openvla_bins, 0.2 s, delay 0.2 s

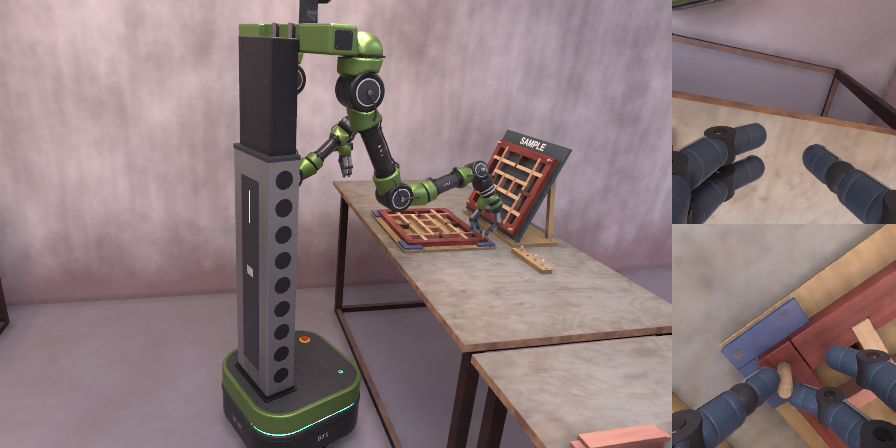R 562 27 1827, -7 92 39, -95 -17 25, 15, tips 0 -11 145, 12 34 147, -12 8 145. L 40 -234 2185, 5 90 44, -33 -40 85, 23, tips 0 21 145, 12 -20 147, -12 -19 146. Base. Camera 677, 5 -94 -34

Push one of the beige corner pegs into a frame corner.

128 129 129 128 128 128 1 128 128 128 128 128 128 128 128 128 128 128 128 128 128 128 47 128 128 128 128 128 128 128 128 128 128 128 128
